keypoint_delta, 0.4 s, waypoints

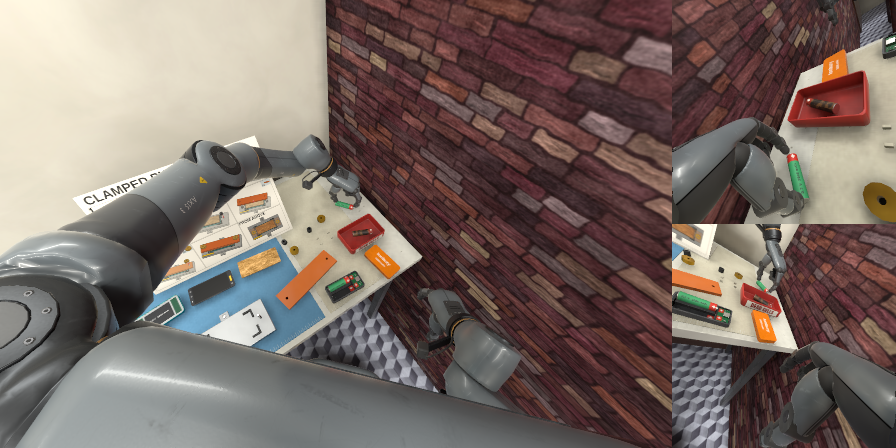R 226 629 157, 0 100 1, 6 -1 100, 53, tips 16 -1 124, 28 93 125, 6 44 75, -13 40 67. L 35 653 539, 2 100 8, -99 1 17, 35, tips 17 -11 124, 27 -81 125, 6 -44 75, -13 -40 66. Base. Head 12 56. Camera 1506, 0 83 56, 100 0 0

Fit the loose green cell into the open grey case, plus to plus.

R500500501500501504500501495t500500500i500500500m500500499r500500500 L500502500505501499496501500t500495500i500505500m500500500r500500500 B500500500 E500500
